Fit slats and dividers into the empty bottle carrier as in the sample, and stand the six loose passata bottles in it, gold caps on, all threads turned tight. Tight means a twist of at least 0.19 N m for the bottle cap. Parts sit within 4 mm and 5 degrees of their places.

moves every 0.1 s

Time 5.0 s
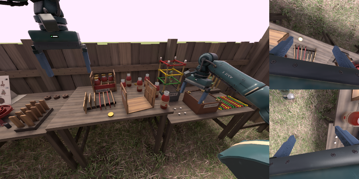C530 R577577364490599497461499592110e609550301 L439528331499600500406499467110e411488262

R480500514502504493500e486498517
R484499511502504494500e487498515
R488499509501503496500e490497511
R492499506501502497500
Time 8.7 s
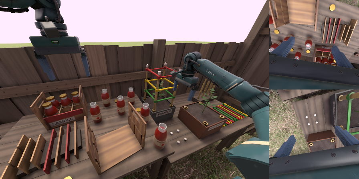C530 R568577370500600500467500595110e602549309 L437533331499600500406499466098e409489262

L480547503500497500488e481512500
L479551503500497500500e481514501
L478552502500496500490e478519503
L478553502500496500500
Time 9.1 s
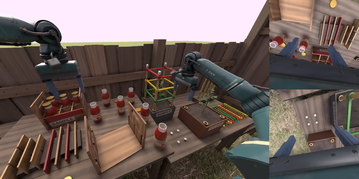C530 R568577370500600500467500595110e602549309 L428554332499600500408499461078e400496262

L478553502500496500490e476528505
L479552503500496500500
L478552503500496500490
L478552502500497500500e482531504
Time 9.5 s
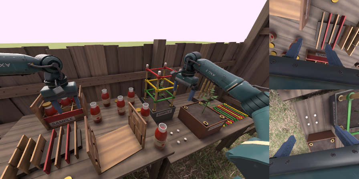C530 R568577370500600500467500595110e603549309 L418577334499600500410499456059e391507265

L478552502500497500490
L478551502500496500500
L480548503501496500496e488531503
L484537502501497500500e490528502
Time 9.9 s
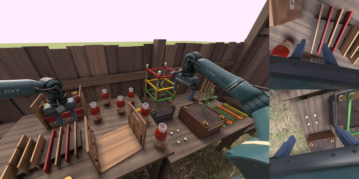C530 R568577370500600500467500595110e602549309 L409599335500600500413500451046e385521267

L489526501500498500500
L494512500
L499504500
hold
hold
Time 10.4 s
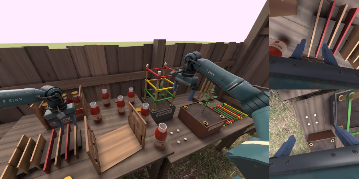C530 R568576370500600500467500595110e602549309 L406606335500600500414500450046e384526268

L500510500500500500492
L501522500500500500480
L501533500500500501500
L501537501
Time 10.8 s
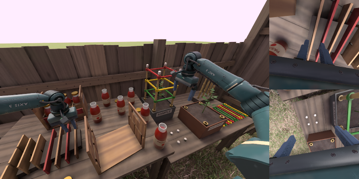C530 R568576370500600500467500595110e602549309 L407614335500600500414500450026e385530269

L501535501
L501530500500501500500e501522505
L500525500e500519502
L500521500
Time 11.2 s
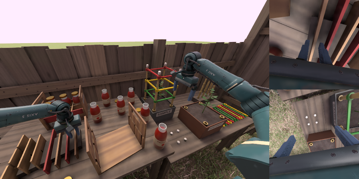C530 R568577370500600500467500595110e602549309 L407628335499600500413499450026e385539272

L500512500
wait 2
L500500500500500500474
hold
L500500500
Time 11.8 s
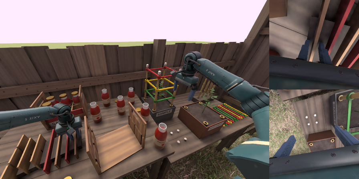C530 R568576370500600500467500595110e602549309 L407631335499600500413499450026e386541272

hold
hold
hold
hold
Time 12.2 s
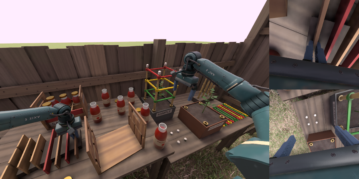C530 R568576370500600500467500595110e602549309 L407631335499600500413499450007e386541272

hold
hold
hold
L500488500
L500476500
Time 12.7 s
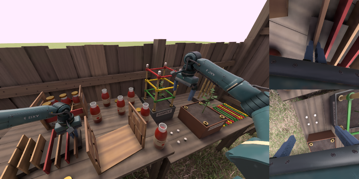C530 R568576370500600500467500595110e603549309 L407628335499600500413499450007e385540272

L500462501
L501454500
L501448500
L500447500500499500500
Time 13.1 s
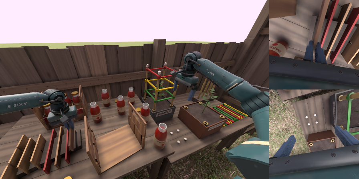C530 R568576370500600500467500595110e602549309 L407608335499600500413499450007e383531268

L500445501500493500500e501472492
L500445500500486500500e503472493
L501445500500479500500e504473493
L502448500500473500500e506475494
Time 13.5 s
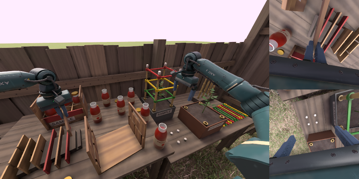C530 R568577370500600500467500595110e602549309 L407584335499600501428500431007e384519264

L509454501500470500500e510477498
L518463502500469500500e514479502
L531474504500468500500
L541485504500468500500
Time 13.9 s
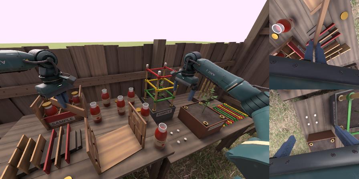C530 R568577370500600500467500595110e603549309 L417570336499600500467500406007e390510265

L549493505500469499500
L553498505500470499500
L554499505500470500500e533488517
L554499505500470500500e536488516
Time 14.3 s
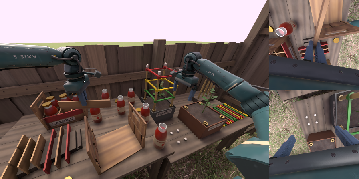C530 R568577370500600500467500595110e602549309 L440569338499600500512500401007e402505272

L554500505500469500500e536492515
L553501505501469499500e537494514
L548505504501470499500
L539510503500472500500
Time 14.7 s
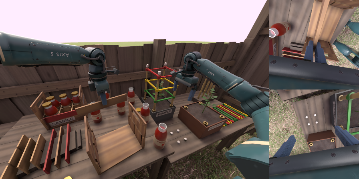C530 R568577370500600500467500595110e602549309 L461570340499600500554501416007e418502278

L522516502500478500500
L507519501500485499500
L500513500500493499500
L499504500500498500500
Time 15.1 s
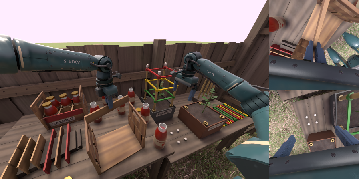C530 R568576370500600500467500595110e603549309 L465577340500600500569500427007e422504280

hold
hold
L501511499
L501523499500501500500
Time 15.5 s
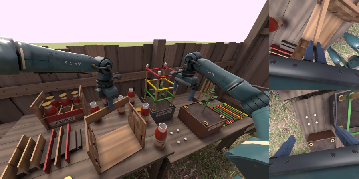C530 R568576370500600500467500595110e602549309 L465580340499600500569500427007e422504281

L498533503500506500500
L495536509500511500500
L492538513500514500500
L492535515501515500500e503524512
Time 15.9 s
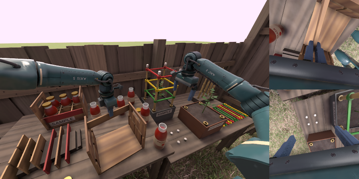C530 R568576370500600500467500595110e602549309 L463595344500600500556500417007e422514285

L494529511501512500500
L497522506500507501500
L498513502500503501500
hold
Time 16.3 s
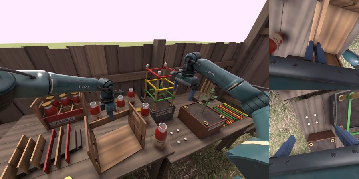C530 R568577370500600500467500595110e602549309 L461603347499600500547501412007e423520288

hold
hold
L500504500500500500500
L500510499
L500513499
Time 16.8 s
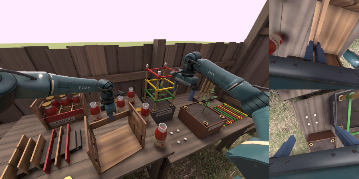C530 R568577370500600500467500595110e602549309 L462605346499600500547501412007e423521289

L499512500
L499513500
L499516500
L500522499e496519504
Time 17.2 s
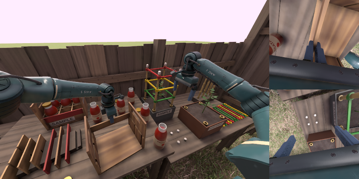C530 R568577370500600500467500595110e602549309 L461611347499600501547501412007e423525290

L500528499
L499531499
L499531499
L499528499
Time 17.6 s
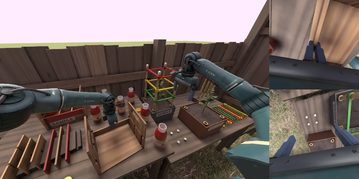C530 R568577370500600500467500595110e602549309 L461624347499600501547501412007e423534291

L499523500e499520501
L499518500e498519501
L499513500
L499507500
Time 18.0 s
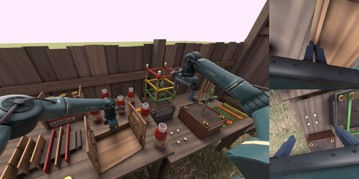C530 R568577370500600500467500595110e602549309 L461631347499600500547501412007e423541292

hold
L500502499
hold
hold
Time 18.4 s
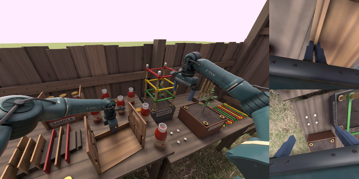C530 R568577370500600500467500595110e602549309 L461631347499600501547501412007e423541292

L500502499499500500519
hold
hold
hold
